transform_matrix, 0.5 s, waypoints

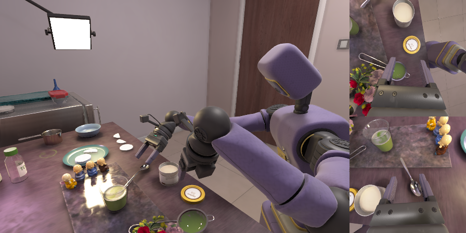R 604 45 58, 51 63 -58, 77 -63 -1, 49. L 437 204 122, 16 -47 -87, -91 -42 6, 52. Camera 442 595 395, 9 -94 -32, -100 -9 -2
right matrix: 0.370 0.773 0.515 0.604 0.442 -0.634 0.634 0.045 0.817 -0.008 -0.577 0.058; gripper: 0.049
left matrix: 0.388 -0.908 0.160 0.437 -0.779 -0.416 -0.470 0.204 0.493 0.057 -0.868 0.122; gripper: 0.052

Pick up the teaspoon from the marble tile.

right matrix: 0.372 0.768 0.522 0.614 0.443 -0.641 0.627 0.056 0.816 -0.002 -0.578 0.043; gripper: 0.037
left matrix: 0.387 -0.908 0.159 0.438 -0.777 -0.414 -0.474 0.204 0.497 0.060 -0.866 0.124; gripper: 0.049
